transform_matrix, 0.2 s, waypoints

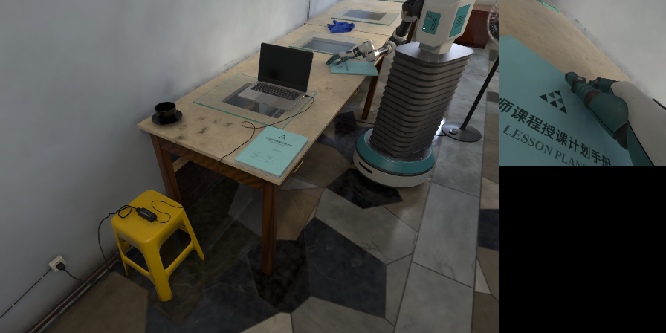R 357 -390 762, 30 -23 -93, 74 -56 38, 17, tips 69 88 87, 30 117 117, 6 124 124, -19 118 118, -43 99 102. Base. Camera 1807 1111 1579, -34 -68 -65, -89 46 -2
matrix: 0.600 0.741 0.300 0.357 0.800 -0.555 -0.228 -0.390 -0.002 0.377 -0.926 0.762; gripper: 0.017; thumb: 0.069 0.088 0.087; index: 0.030 0.117 0.117; middle: 0.006 0.124 0.124; ring: -0.019 0.118 0.118; little: -0.043 0.099 0.102
base: 0.000 0.000 0.000

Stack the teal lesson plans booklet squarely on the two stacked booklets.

matrix: 0.601 0.740 0.301 0.351 0.799 -0.557 -0.226 -0.377 0.000 0.376 -0.927 0.771; gripper: 0.014; index: 0.030 0.114 0.119; middle: 0.006 0.120 0.126; ring: -0.018 0.115 0.119; little: -0.043 0.099 0.103
base: 0.000 0.001 0.000
